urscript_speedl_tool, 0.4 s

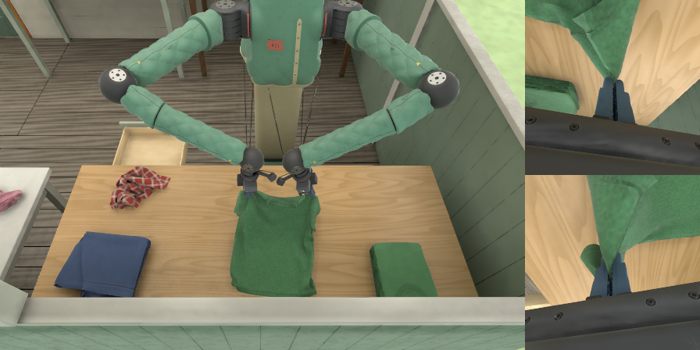R -53 1119 692, -10 99 -7, 11 -5 -99, 3. L 201 1114 694, 40 91 -6, 12 1 99, 2. Base. Camera 2116, 0 82 57, 100 -1 0

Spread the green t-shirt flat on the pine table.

speedl(in_tool([0.002, -0.012, 0.016, 0.37, -0.04, -0.09]), a=5) # right
rq_move(247) # right
speedl(in_tool([0.009, 0.012, 0.012, -0.38, -0.11, 0.14]), a=5) # left
rq_move(247) # left
set_base([0.000, 0.000, 0.000])
